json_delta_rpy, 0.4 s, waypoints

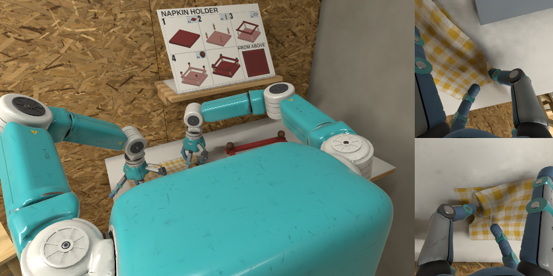R 556 -109 29, 16 1 -99, 67 73 11, 35, tips 0 -24 123, 90 0 114, 0 24 123, -96 0 108. L 503 119 28, 24 1 -97, -96 -14 -23, 22, tips 0 18 123, 96 0 108, 0 -18 123, -95 0 110. Base. Camera -248 178 603, 80 -35 -49, -42 -91 -4

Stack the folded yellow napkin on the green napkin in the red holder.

{"right": {"position": {"x": -31.7, "y": 9.3, "z": 67.5}, "rotation": {"roll": -1.6, "pitch": -5.3, "yaw": 6.4}, "thumb": {"thumb_x": 0.0, "thumb_y": -0.2, "thumb_z": 0.1}, "index": {"index_x": 4.3, "index_y": 0.0, "index_z": -3.8}, "middle": {"middle_x": 0.0, "middle_y": -0.1, "middle_z": 0.0}, "ring": {"ring_x": -0.1, "ring_y": 0.0, "ring_z": -0.3}}, "left": {"position": {"x": -46.8, "y": 82.0, "z": 89.2}, "rotation": {"roll": 0.0, "pitch": -7.6, "yaw": 0.7}, "grip": 0.17, "thumb": {"thumb_x": 0.0, "thumb_y": -0.2, "thumb_z": -0.1}, "index": {"index_x": -0.1, "index_y": 0.0, "index_z": 0.2}, "middle": {"middle_x": 0.0, "middle_y": 0.1, "middle_z": 0.0}, "ring": {"ring_x": -1.3, "ring_y": 0.0, "ring_z": -0.8}}, "base": {"forward": 0.1, "left": 0.0, "turn_left": 0.0}}
